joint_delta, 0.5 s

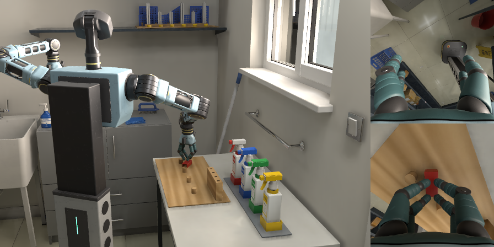R joints 57 44 -84 75 -110 68 -49, 501 -270 58, 0 0 -100, -13 -99 0, 5, tips 18 -11 131, 19 11 131, -19 11 131, -19 -10 131. L joints 29 111 -13 118 114 -96 111, 342 410 436, 0 0 -100, 0 -100 0, 112, tips 19 66 131, 19 -66 131, -19 -66 131, -19 66 131. Torso joints 830. Base. Camera -1424 -888 840, 91 30 -28, 31 -95 0

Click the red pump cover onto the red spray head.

R491487497477498487489499t500499500i500500500m500500500r500500500
